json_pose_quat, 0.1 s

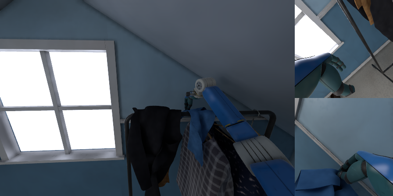R 760 -312 1462, 10 0 -99, 99 0 10, 0, tips 19 43 123, 22 54 126, 5 44 123. L 421 279 1025, 0 0 -100, -100 0 0, 57, tips 15 -11 124, 21 -83 125, 4 -83 125. Base. Head -3 14. Camera 147 -4 1704, 97 -5 -25, -5 -100 0
{"right": {"position": [0.760, -0.312, 1.462], "rotation": [0.036, 0.706, 0.707, 0.037], "gripper": 0.000, "thumb": [0.019, 0.043, 0.123], "index": [0.022, 0.054, 0.126], "middle": [0.005, 0.044, 0.123]}, "left": {"position": [0.421, 0.279, 1.025], "rotation": [0.000, -0.706, 0.708, -0.001], "gripper": 0.057, "thumb": [0.015, -0.011, 0.124], "index": [0.021, -0.083, 0.125], "middle": [0.004, -0.083, 0.125]}, "base": [0.000, 0.000, 0.000], "head": [-0.052, 0.249]}

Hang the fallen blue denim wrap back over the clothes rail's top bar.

{"right": {"position": [0.767, -0.312, 1.459], "thumb": [0.021, 0.074, 0.106], "index": [0.019, 0.026, 0.112], "middle": [0.005, 0.037, 0.118]}, "left": {"thumb": [0.015, -0.010, 0.124], "index": [0.021, -0.082, 0.125], "middle": [0.004, -0.084, 0.125]}}
